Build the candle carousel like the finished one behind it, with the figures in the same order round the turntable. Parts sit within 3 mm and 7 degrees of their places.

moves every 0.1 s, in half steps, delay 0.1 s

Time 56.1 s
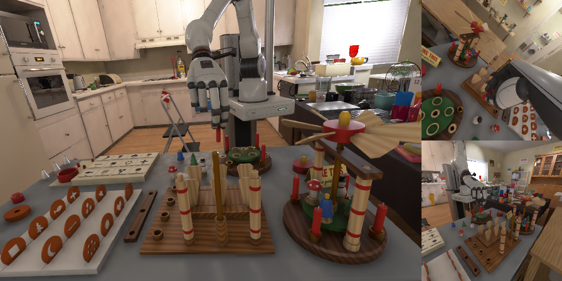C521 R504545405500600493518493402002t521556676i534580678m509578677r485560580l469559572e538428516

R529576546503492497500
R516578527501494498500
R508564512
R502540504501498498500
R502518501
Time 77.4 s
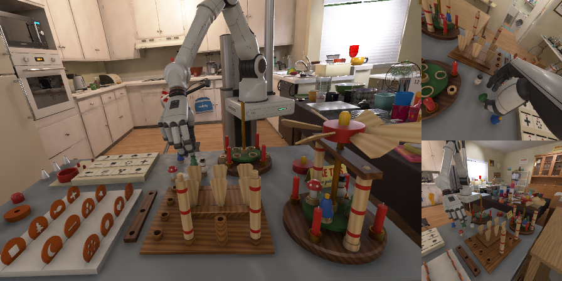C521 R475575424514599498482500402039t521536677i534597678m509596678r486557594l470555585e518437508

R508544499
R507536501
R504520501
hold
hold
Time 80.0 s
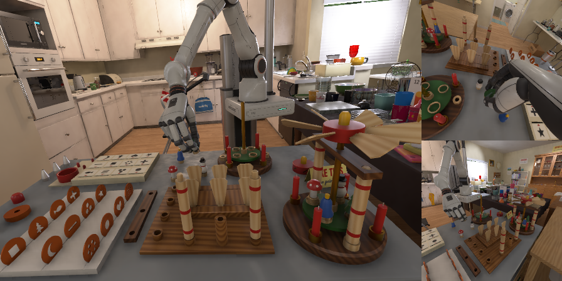C521 R479565425535593492459507409018t522546676i534585678m509585678r486558584l470558576e521433513

R531442514519538458500r499501496l500501497
R536458516520536462500m500494498l500501497
R538472515523532467500t501509497r500502498
R535484512524526473500
R529490509520520480500
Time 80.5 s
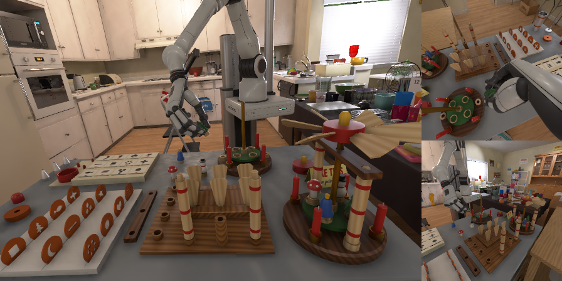C521 R489554429561579491440539430018t522546676i534585678m509585678r486559580l469559572e527430518

R528492511519520482500r499502499
R534494516526526480500
R542496521534532479500
R547496525539538483500
R550498531543544487500
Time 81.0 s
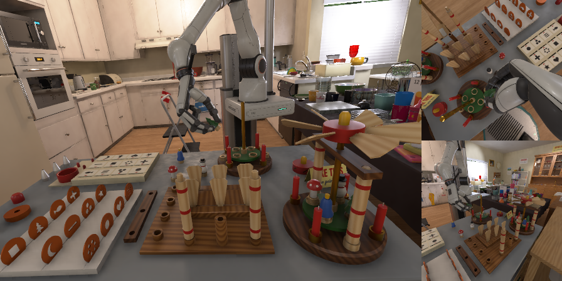C521 R499552433572569490433564463018t522546676i534585678m509585678r485561579l469559572e532428519

R549500535545544491500
R546500535544542499500
R542504537541540504500
R538506536536536508500
R527506529529526509500
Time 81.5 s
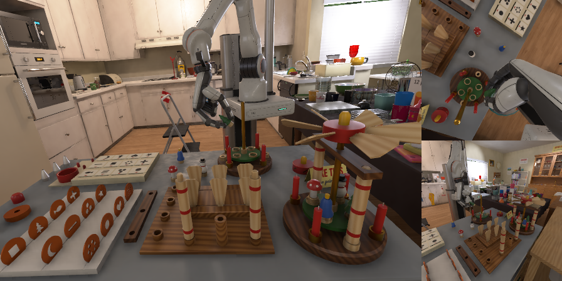C521 R511553442567573486430569518018t522546676i534585678m509585678r485561579l469559572e540426522

R526506525523520513500
R530506526525522517500
R540506524526524522500
R550506512525520530500
R554504497521516534500
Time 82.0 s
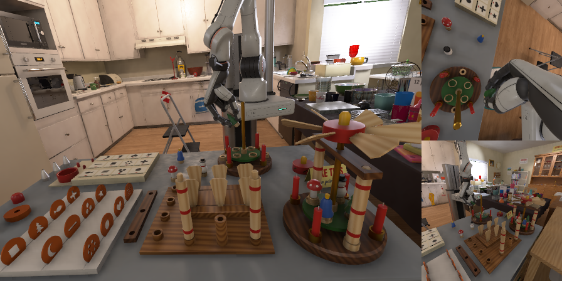C521 R519555448549586490426548547018t522546676i534585678m509585678r485561579l469559572e546425523

R548502478512514535500
R536498471505510531500
R526496470500508527500
R524498470497508524500
R529506461495510530500
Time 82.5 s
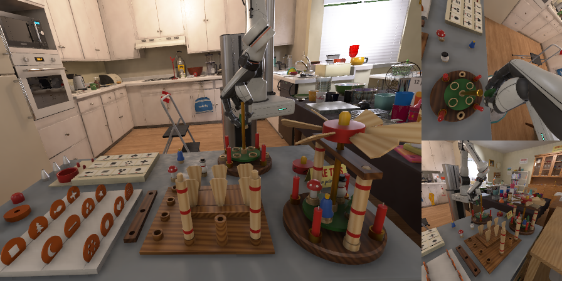C521 R527555441521597491422522558018t522546676i534585678m509585678r485561579l469559572e551426516

R531520455494512537500
R529542461498512538500
R521554473499510531500
R509550489500506516500
R500536500
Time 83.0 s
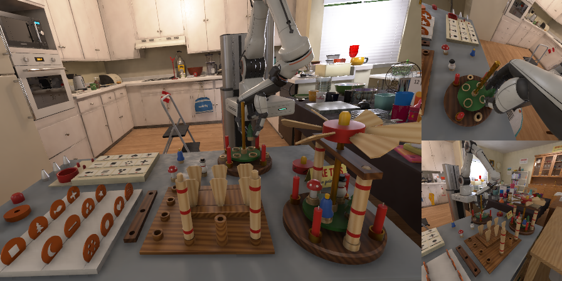C521 R532566432490599489424500565018t522546676i534585678m509585678r485561579l469559572e558434498

R497516503
hold
hold
hold
R500502500
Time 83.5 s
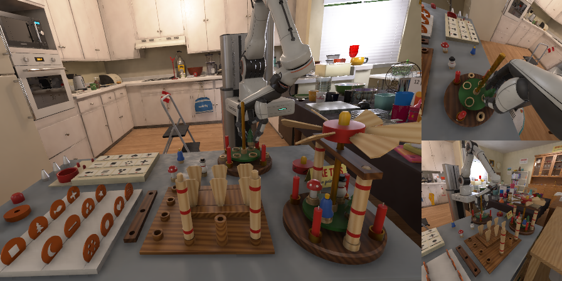C521 R532568432491599489424501565018t522546676i534585678m509585678r485561579l469559572e558435497

R501506498503500500500
R501508498506500500500
R500506500506500500500
R502508501504500501500
R502510501
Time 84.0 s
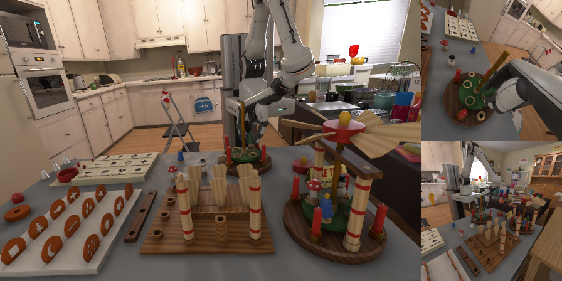C521 R532570432491599493424498565018t522546676i534585678m509585678r485561579l469559572e559437494

R499510502
R499508502
R499506504
hold
hold
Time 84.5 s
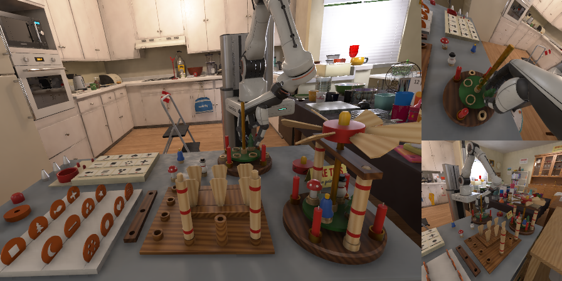C521 R532573432491599493424498565018t522546676i534585678m509585678r485561579l469559572e559438492

Rt501509498m499494497
hold
hold
R499500502t500505499i499497499m500497499
Rt500501500i500499500m501500500
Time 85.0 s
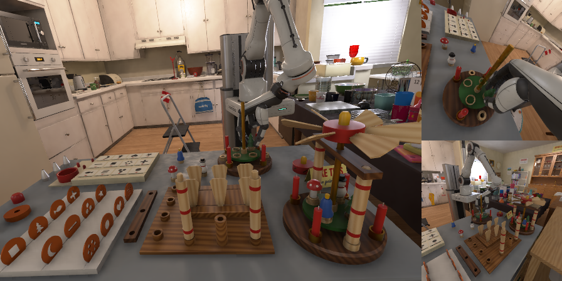C521 R532573432491599493424498565018t522546677i534585678m509585678r485561579l469559572e559438492

Rt500499500i500501500m500501501
Rt500499500i500502500m500502500
Rt500498500i500503500m500503500
R500494503t500498500i500503500m500503500
R502478504t500493500i500508500m500508500r500498503l501498503
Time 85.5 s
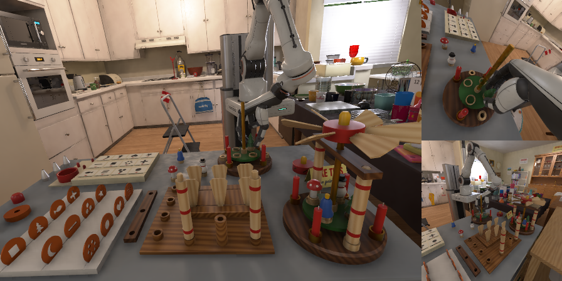C521 R532572432491599493424498565024t522543677i534588678m509588678r485561579l469559572e559438493

R503460505t500492500i500509500m500509500r500499505l500498505
R503448505t500495500r501496507l501496506
R505442504r500498508l501498507
R505436504r500500506l501500505
R506430505r500501505l501501504
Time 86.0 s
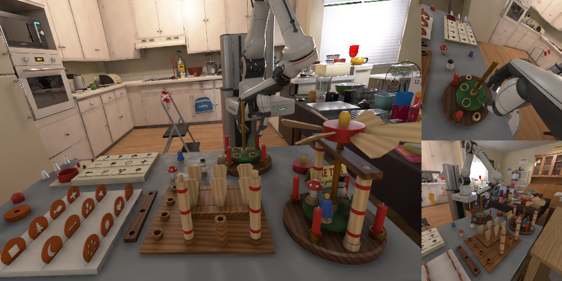C521 R533559433491599493424498565039t522536677i534597678m509597678r486557589l469555581e558432501

R505410507503502500500r500500503l501500503
R503392508503504500500
R496380507503506500500r500499502l500500502
R489378509506506500500l500500501
R476394509506506500500
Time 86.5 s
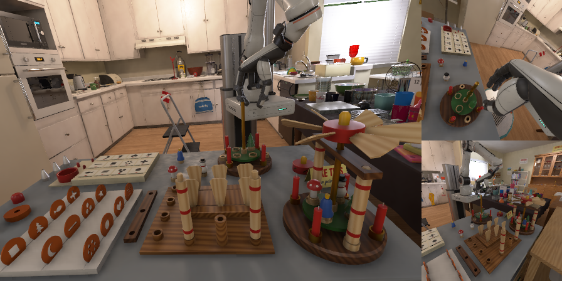C521 R533529435491600495426497567039t522536677i534597678m509597678r486557593l469556585e557427515

R462418507504506501500
R446454503506506502500
R435486501504506501500
R419526501504506501500
R408554499506506502500
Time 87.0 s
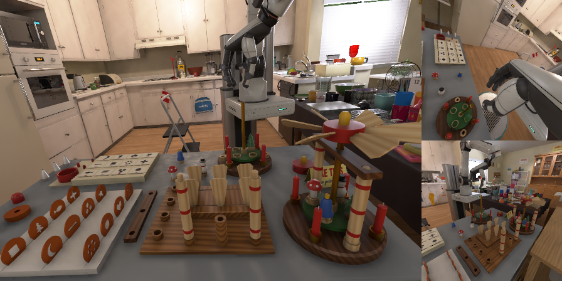C521 R518520437492600499430495571039t522536677i534597678m509597678r486557594l469555585e553426515

R405572499506508502500
R403582498504508501500
R403584498504508501500
R403584498506508502500
R402586499505506504500
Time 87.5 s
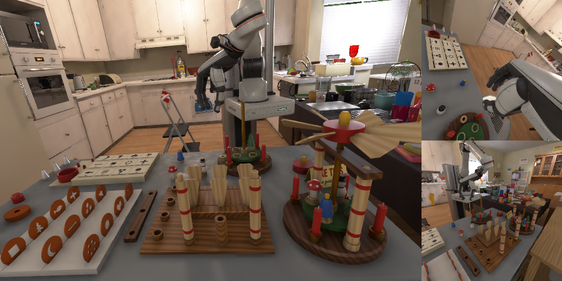C521 R492542436492599506436490576039t522536677i534597678m509597678r486557594l470555585e544434500

R402586499503506503500
R409582500502506501500
R412582500502504501500
R431570500500502503500
R451554502500502503500
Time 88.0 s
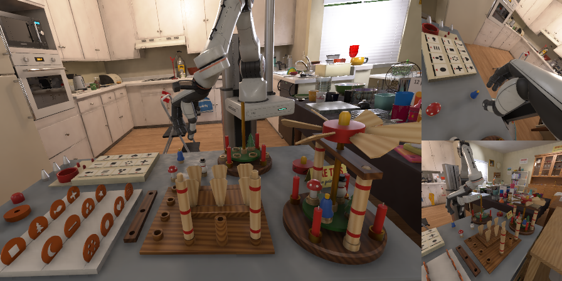C521 R468564436492599510439487578039t522536677i534597678m509597678r486557594l470555585e530447486

R472538502
R487528502
R497514503
hold
hold
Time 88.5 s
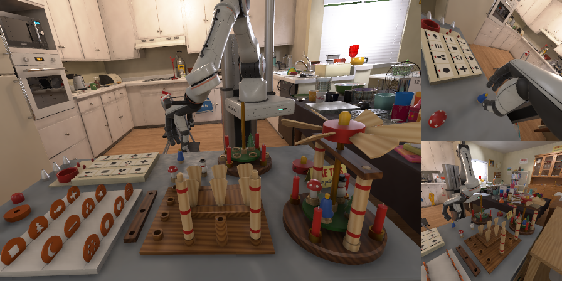C521 R464571436492599510440487579039t522536677i534597678m509597678r486557594l470555585e527450483

hold
R499512504t500501500i500499500m500499500
R498526506t500505499i500497499m500497499r500500499l501500499
R498536506t500502500i500498500m500498500r500500501l501500500
R498536506t500503499i500498499m500498499r500500499l500500499
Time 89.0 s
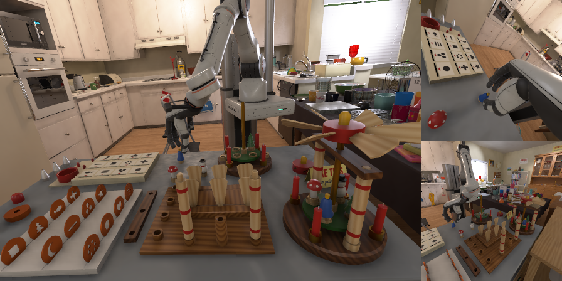C521 R463576437491599510440487579034t522539676i534595678m509595678r486557593l470555584e526453482

R499532507t499499500i500500501m500499500r500500501l500500501
R499524504m500499500
R500512503m500500501
Rm500501500
Ri500500499
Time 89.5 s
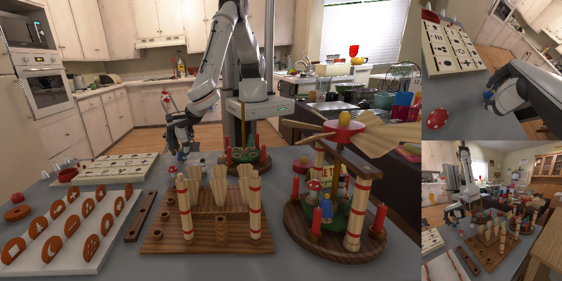C521 R463581438491599510440487579035t521539676i534595679m509594678r486557594l470555585e525455480

hold
Rt500502500i500495499m500497500
Rt500504500i500496500m500495500
Ri500496500
Rt500503500i500496500m500495500
Rt500503500i500496500m500495500
